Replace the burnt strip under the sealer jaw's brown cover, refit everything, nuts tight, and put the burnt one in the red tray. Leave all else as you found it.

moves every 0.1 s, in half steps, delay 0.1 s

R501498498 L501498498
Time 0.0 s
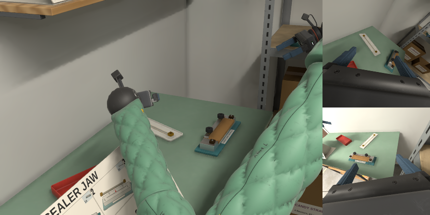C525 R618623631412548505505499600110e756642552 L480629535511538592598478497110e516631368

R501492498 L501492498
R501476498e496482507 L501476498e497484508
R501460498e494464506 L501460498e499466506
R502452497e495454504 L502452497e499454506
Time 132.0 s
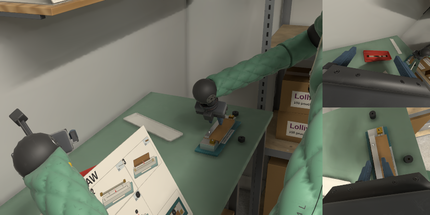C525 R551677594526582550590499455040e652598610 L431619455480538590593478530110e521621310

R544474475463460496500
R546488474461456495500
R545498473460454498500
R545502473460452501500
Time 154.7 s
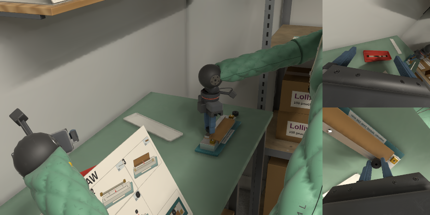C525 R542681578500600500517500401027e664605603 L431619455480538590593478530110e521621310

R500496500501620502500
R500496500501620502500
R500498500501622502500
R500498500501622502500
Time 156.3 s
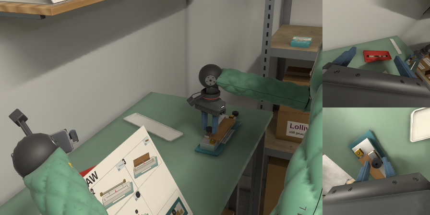C525 R542681578500600500431500573037e664645555 L431619455480538590593478530110e521621310

hold
hold
hold
hold
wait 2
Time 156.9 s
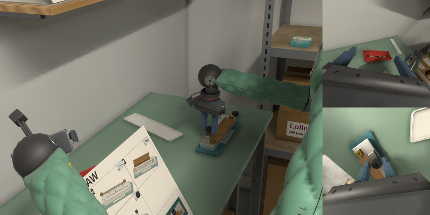C525 R542681578500600500431500573035e664645554 L431619455480538590593478530110e521621310

hold
R504498502
hold
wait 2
R501498502500466500500
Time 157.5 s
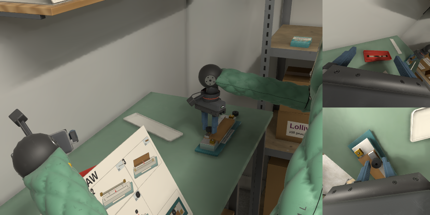C525 R542681578500600500431500573035e665645555 L431619455480538590593478530110e521621310

R501498502500430500500
R502498503500402500500e512438600
R503498500500388500500
R503496500498380501500
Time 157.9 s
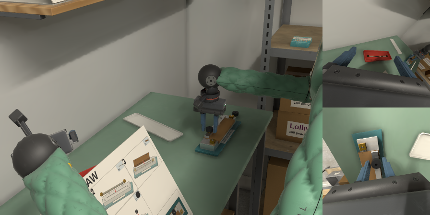C525 R542681578500600501402500519035e668634572 L431619455480538590593478530110e521621310

R502496499498378501500
R502496499498380501500
R502496499500378500500
R502496499500380500500
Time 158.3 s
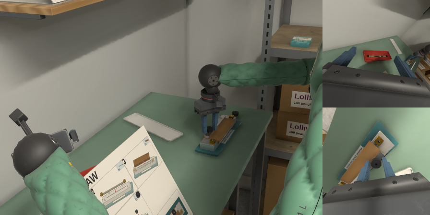C525 R542681578500600501423501436035e667618590 L431619455480538590593478530110e521621310

R502496499499382498500
R502496499497382500500
R502496499498380501500
R503498500500380500500
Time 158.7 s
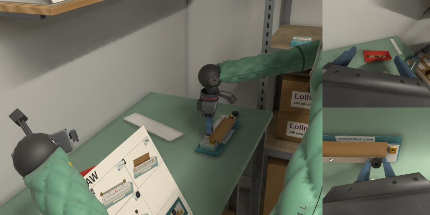C525 R542681578500600500498500400035e665606602 L431619455480538590593478530110e521621310

R503498500500380500500
R502496499500380500500
R500496497500380500500
R502496499500378500500
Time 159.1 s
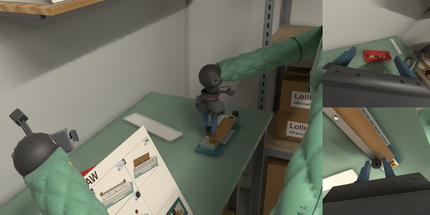C525 R542681579500600501575501434035e661596609 L431619455480538590593478530110e521621310

R503496498500382500500
R503496500500378500500
R500496497500378500500
R502496499500380500500
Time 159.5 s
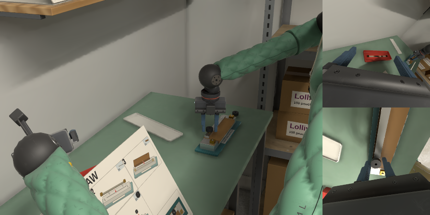C525 R542681579500600500599500513035e658589614 L431619455480538590593478530110e521621310

R502496499500380500500
R502498499500378500500
R502496499500384500500
R502496499500408500500
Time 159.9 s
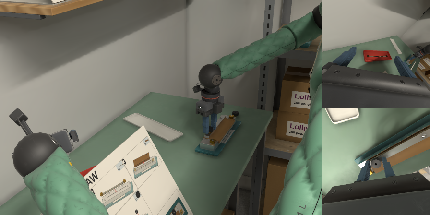C525 R542681579500600500555500583035e655584617 L431619455480538590593478530110e521621310

R502496499500438500488
R500498497500468500500
R500498497500488500500
hold
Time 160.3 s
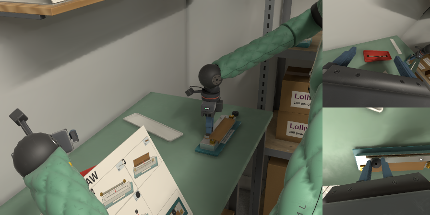C525 R542680578500600500528500596027e654582618 L431619455480538590593478530110e521621310

hold
R502498499500500500495
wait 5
R500498497
hold
hold
R500498497500534500500
R500498497500570500500
R500498497500598500500
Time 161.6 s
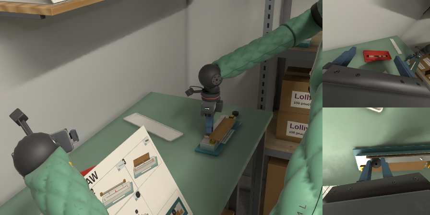C525 R542680578500600500543500590027e655584617 L431619455480538590593478530110e521621310

R502498499500612500500
R502498499500622500500
R502498499500622500500
R502498499500622500500
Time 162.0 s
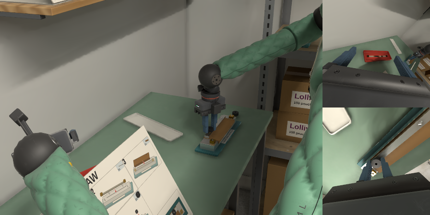C525 R542681578500600500595500532027e658589614 L431619455480538590593478530110e521621310

R502498499500618500500
R502498499500620500500
R502498499500622500500e509546470
R502498499500620500500
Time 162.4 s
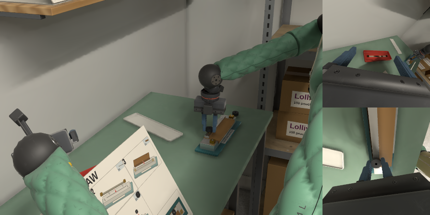C525 R542681578500600500586500448027e661595610 L431619455480538590593478530110e521621310

R503498498500618500500
R503498498500618500500
R503498498500620500500
R503498498498624501500
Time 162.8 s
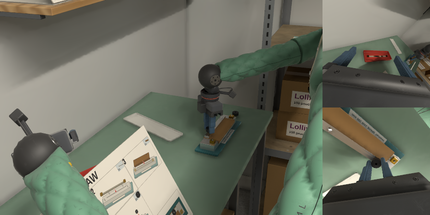C525 R542681578500600501516500401027e664604603 L431619455480538590593478530110e521621310

R503498498498618501500
R503498498498622501500
R502498496498620501500
R502498496498620501500
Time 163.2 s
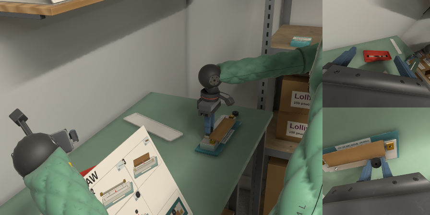C525 R542681579500600501436500423027e667615593 L431619455480538590593478530110e521621310

R502498496498620501500
R502498496498622501500
R502498496498620501500
R502498496498622501500
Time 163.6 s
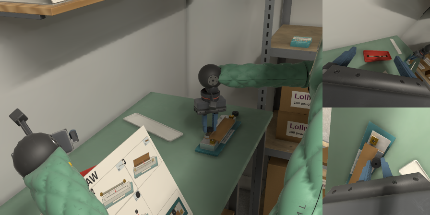C525 R542681579500600500400500499027e668630576 L431619455480538590593478530110e521621310

R500498497498618501500
R500498497500594503500
R500498497500562503510
R500498497500532500508
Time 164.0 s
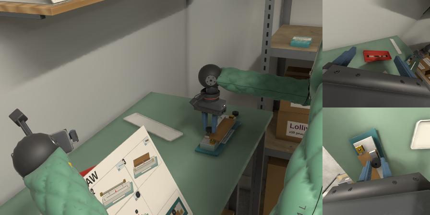C525 R542681579500600500425500567027e666643558 L431619455480538590593478530110e521621310

hold
hold
hold
hold
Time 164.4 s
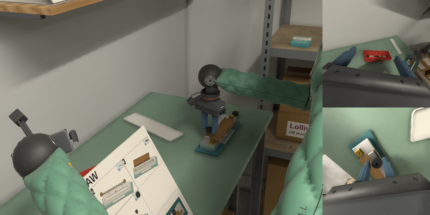C525 R542681578501600500432500573035e665644556 L431619455480538590593478530110e521621310

hold
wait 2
R503498500498466501500
R503498500498430501500
R504498502501402502500
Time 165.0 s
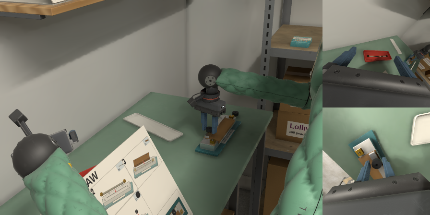C525 R542681578500600500416500554035e666640563 L431619455480538590593478530110e521621310

R503498500500390500500e506428605
R501496502500380500500
R501496502500378500500
R502498499498380501500
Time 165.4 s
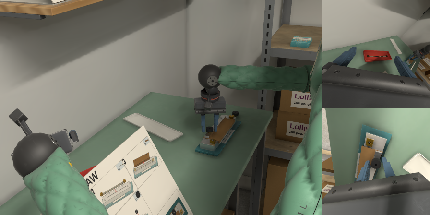C525 R542681578500600501403500475035e668625583 L431619455480538590593478530110e521621310

R503496500497380500500
R503496500499380498500
R502496499500382500500
R502496499498378501500
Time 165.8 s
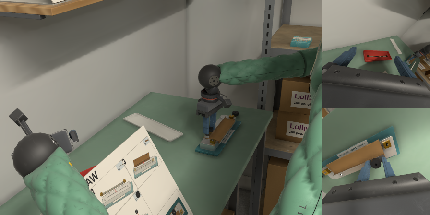C525 R542681578500600501455501411035e666611597 L431619455480538590593478530110e521621310

R502496499498378501500
R502496499500380500500
R502496499500380500500
R502496499500380500500
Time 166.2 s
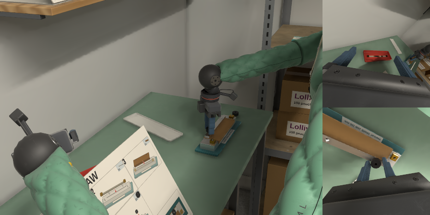C525 R542681578500600500539500408035e662600606 L431619455480538590593478530110e521621310

R502496499500378500500
R502498499500380500500
R502498499500380500500
R502496499500382500500
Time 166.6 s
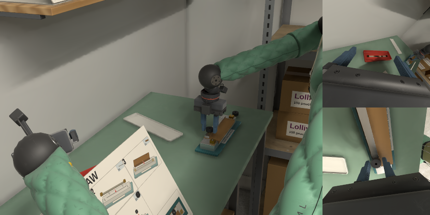C525 R542681578500600500596500471035e659592612 L431619455480538590593478530110e521621310

R502496499500380500500
R502496499500382500500
R502496499500378500500
R502496499500380500500
